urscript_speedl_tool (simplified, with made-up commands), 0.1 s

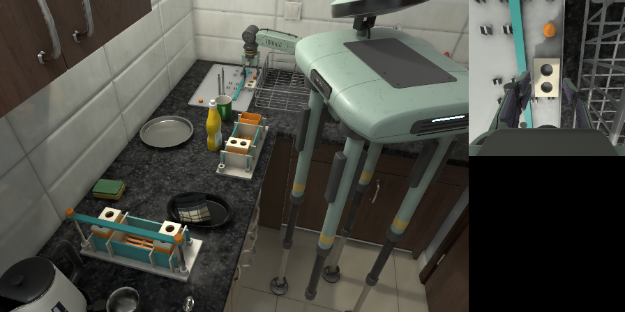R 86 854 1622, 3 99 12, 96 0 -27, 59. Base. Camera 907, 0 65 76, 100 0 0

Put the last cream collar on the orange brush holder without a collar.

speedl(in_tool([-0.001, 0.006, -0.001, 0.00, 0.00, 0.00]), a=5)
rq_move(130)
set_base([0.000, 0.000, 0.00])
